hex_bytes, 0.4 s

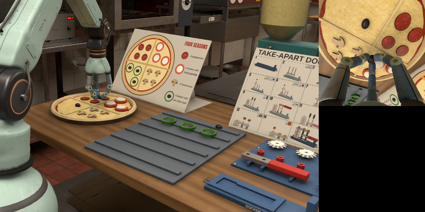R -217 438 1366, 0 100 1, 64 -1 77, 13, tips 0 -14 147, 12 7 146, -13 8 146. Base. Camera 500, 1 33 94, 100 -3 0

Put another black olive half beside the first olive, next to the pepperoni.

C4666D82080D8027E6FFF800800800800800800800800800800800800
